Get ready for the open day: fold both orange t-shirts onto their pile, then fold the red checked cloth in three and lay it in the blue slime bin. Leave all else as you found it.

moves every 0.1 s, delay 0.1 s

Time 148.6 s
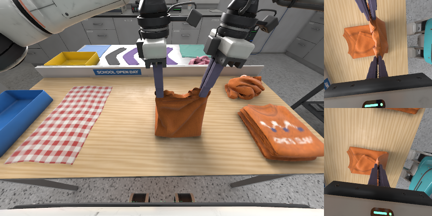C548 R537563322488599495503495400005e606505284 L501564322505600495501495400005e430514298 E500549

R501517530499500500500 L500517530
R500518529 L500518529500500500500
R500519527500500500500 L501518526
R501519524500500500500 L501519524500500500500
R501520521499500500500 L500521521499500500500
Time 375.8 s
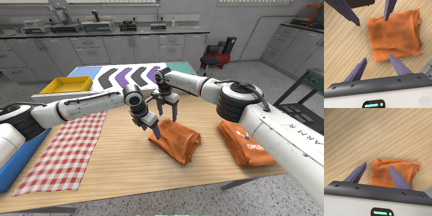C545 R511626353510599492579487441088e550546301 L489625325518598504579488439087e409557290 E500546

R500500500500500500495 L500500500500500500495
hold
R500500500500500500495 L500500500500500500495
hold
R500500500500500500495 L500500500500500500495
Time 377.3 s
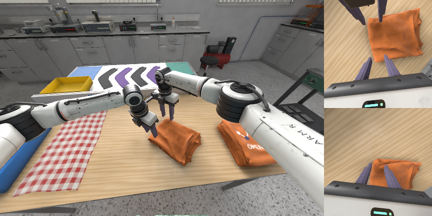C545 R511626353510599492579487441048e550546301 L489625325518598504579488439047e409557290 E500546

hold
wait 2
R499500500 L500501500
R499502500 L501503501
R498504499501500500497 L502505501
R499507500 L503508501
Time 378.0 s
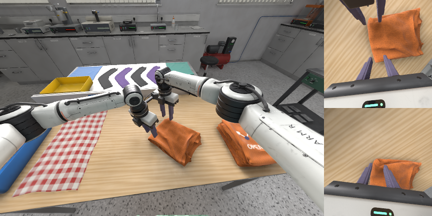C545 R510626353510599492579487441043e550546301 L489625325518598504579488439042e410558290 E500546

R500508500 L502510500
R500509500 L500511500
R500509500 L500511500
R500509500 L500510500
R500509500 L500510500
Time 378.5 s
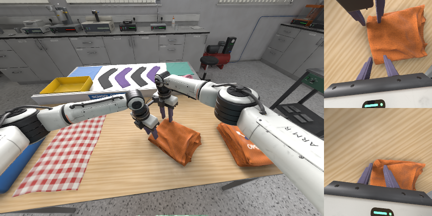C545 R510631353510599493579487441040e549549301 L490631325518598504579488439042e411560290 E500546

R500508500 L500509500
R500507500 L500508500
hold
hold
hold
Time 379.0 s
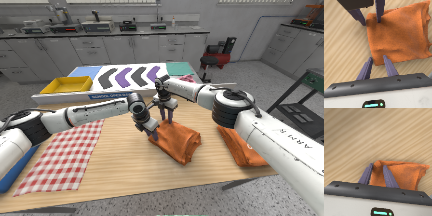C545 R510635353510599493579488441040e548551300 L490635326518598504579488439042e411562289 E500546

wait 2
R500502501 L500501500
R500503500 L500502500
R500504500
R501505500 L501502500
R500506500
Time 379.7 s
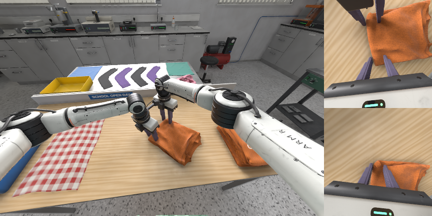C545 R510635353510599493579487441040e548551300 L490635326518598504579488439042e411562289 E500546

L500502500
hold
L500502501
hold
hold
R501505500500500501494 L500502500500500500494
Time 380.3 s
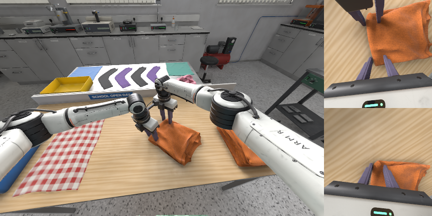C545 R510635353511599493579487441040e547551300 L490635326518598504579488439042e411563289 E500546

hold
hold
R500504500 L500502500500499500494
L500502501500499500494
L499503501500500500494
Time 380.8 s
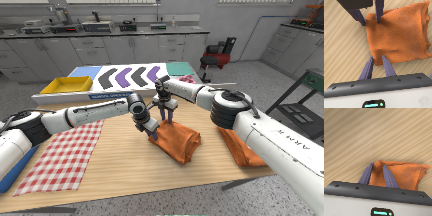C545 R510635353510599493580487441040e547551300 L490635326519598504579487440031e411563289 E500546

L499503501500500501494
L499503501500500501494
R500505501500500500494 L499504501500500500494
L499504501500500500494
R499505501501500501494 L499504500500500501494
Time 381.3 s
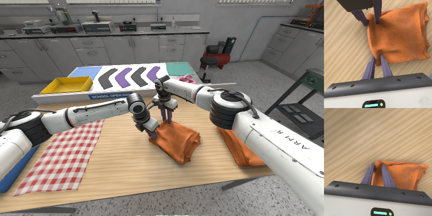C545 R510635353511599492579487441030e547551300 L491635326519598504579487439019e411563289 E500546

L498504501500500501494
R500505501500500501494 L498504501
L498505501500500501495
R499505501500500500494
L498504500500500501496
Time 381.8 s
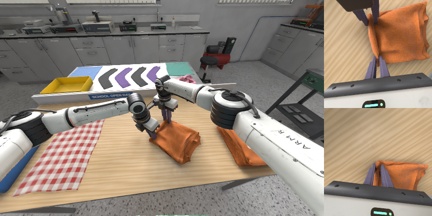C545 R510635353510599492579487441016e547551300 L491635326519598504578487439012e411563289 E500546

R500506501501500500494
R500506500
R500506500500500501496
R499506501 L499505501499499500497
R499506501500500500497 L499504501499499500504
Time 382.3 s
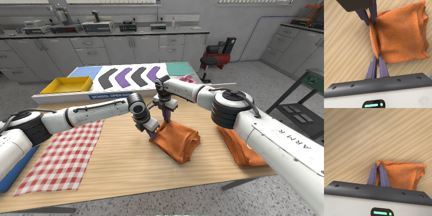C545 R510635353510599492579487441010e548551300 L490635326519598504578488439008e411563290 E500546

L499504501500500501504
hold
hold
R499505501500500501497
R499505501500500501504
R500506501500500500504
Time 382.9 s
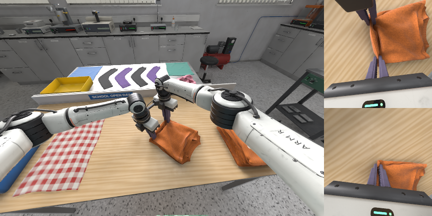C545 R510635353510599492579487441008e547551300 L491635326518598504579488439008e411563290 E500546

hold
hold
hold
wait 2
R500501501501500501500 L499500500
R500497501 L499496500
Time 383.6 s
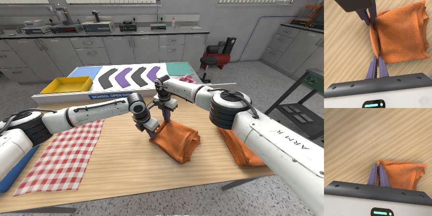C545 R510635353511599492579487441008e546551300 L491635326518598504579488439008e412563290 E500546

R500493500 L499492501
R500490500 L499489501
R500488500 L500488500500500500504
R500487500 L500487500
R500486500 L500486500501500501500
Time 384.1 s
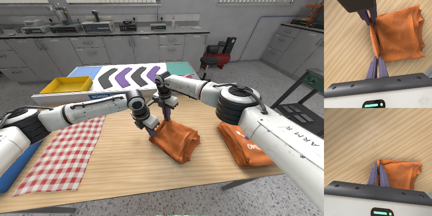C545 R510630353510599493580488441008e551548301 L490630325518598504579488440007e411561290 E500546

R500484501500500501500 L500485501
R500483501 L500483501
R501483501 L500482501
R500481501501500500500 L499481502
R500479502 L499479502500500501500
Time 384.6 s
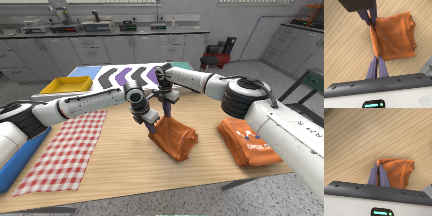C545 R510621353509599493580489441008e553544302 L490620326517598505579489439007e411557291 E500546

R500477502501501501500 L500477503501500502500
R500475503501501502500 L500475503501500502500
R500473504502500503500 L499473504502500503500
R499471505503500504500 L499471505503500504500
R499469506503500504500 L499470506503500504500e506479506
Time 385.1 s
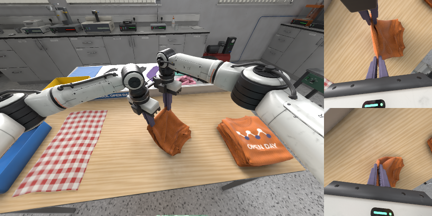C545 R510607355505600497580494440008e558537303 L490606328513599508579494439007e412550293 E500546

R500469507503500504500 L499469508503499504500
R498468509503500504500 L498468510503499504500
R498467510503501504500 L498467511503500504500
R498467512503501504500 L497467512503500504500
R499467514504500504500 L497467514504499505500
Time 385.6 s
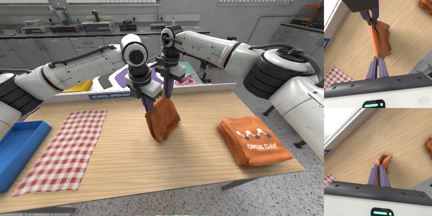C545 R509588360497600503579504439008e562528303 L489588333505599513580504440007e416539296 E500546

R498467515505500506500 L497467516505499506500
R497468517506501507500 L497468517506500507500e513474502
R498469518507501508500 L496469519507500508500e514467500
R497470519508501509500 L495470520507499509500e515465498
R497472520508501510500 L496471521508499509500e518465497
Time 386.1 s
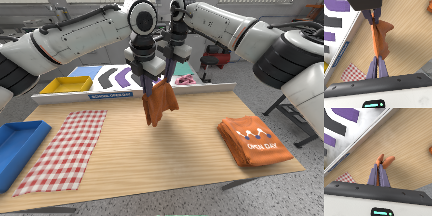C545 R508570369484598513577520440008e563520302 L486570343493597523579520442007e424524298 E500546

R497473521507501509500 L496473521508499509500e517470496
R497474521507501509500 L495474521507499509500e518477496
R496475521508500509500 L495475521507500509500
R497476521507501508500 L496476521507500508500
R497477520507501508500 L496477520507499507500
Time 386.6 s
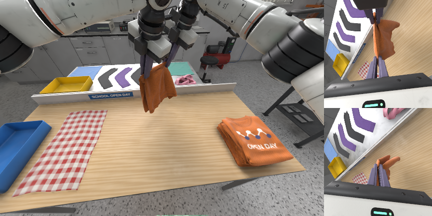C545 R506556380468591526571541443007e564517301 L484556354476591535575540447007e434510296 E500546

R496479518507501507500 L495479519507499507500
R497480518506501507500 L496480519506500507500
R497481517505500506500 L497482517505500507500
R498484515505500505500 L497484515505499506500
R498491509503501503500 L498490509
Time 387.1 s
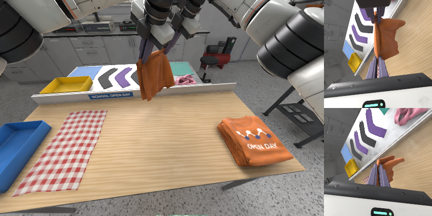C545 R504544390457583535564556448007e559514300 L482545364464583543569555452007e443505295 E500546

hold
R499499501 L499500500501500500500
hold
L500500500
hold
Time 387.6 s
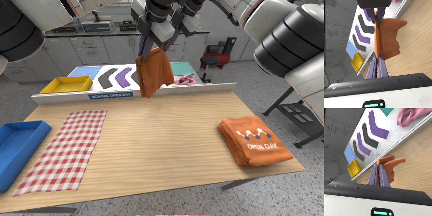C545 R504543391456582537563558448007e557513299 L481543366463581545568557454007e445504294 E500546

hold
hold
hold
hold
hold
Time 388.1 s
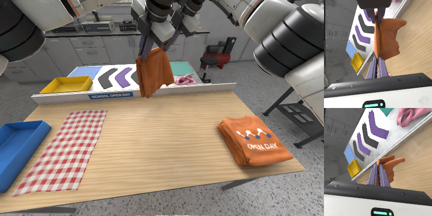C545 R504543391456582537563558448007e557513299 L481543366463581545568557454007e445504294 E500546

hold
hold
hold
hold
hold
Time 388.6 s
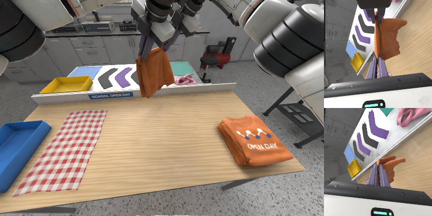C545 R504543391456582537563558448007e557513299 L481543366463581545568557454007e445504294 E500546

hold
hold
hold
hold
hold
hold
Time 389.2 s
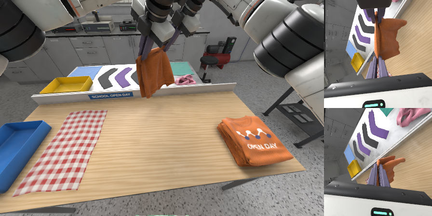C545 R504543391456582537563558448007e557513299 L481543366463581545568557454007e445504294 E500546

hold
B500500497
B500500489
R501500500 B500500477
R502500500 L502500500 B500500465
R503500500 B500500455
B500500447
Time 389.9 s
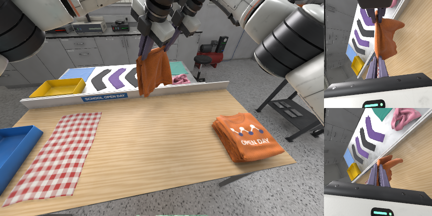C545 R504543391456582537563558448007e558513299 L481543366463581545569557454007e446504294 E500546

L501500500 B500500439
B500500433
R501500500 B500500428
L501499499500501500500 B500500425
B500500424
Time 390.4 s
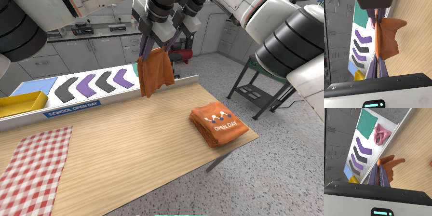C545 R504543391456582537563558448007e558513299 L482543366463581545568557454007e446504294 E500546

R501499499500500500504 B500500425
L500500500 B500500427
R500500500 B500500431
L499500500 B500500437
B500500444
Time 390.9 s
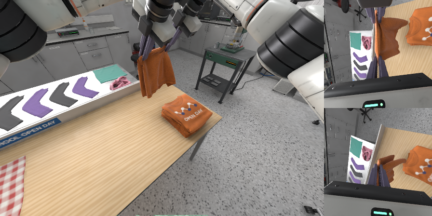C545 R505543391455581537563558448007e559513300 L482543366463581545568557454007e446504294 E500546

B500500453
R499500500 L499500500 B500500462
B500500473
B500500484
R498500500 L498500500
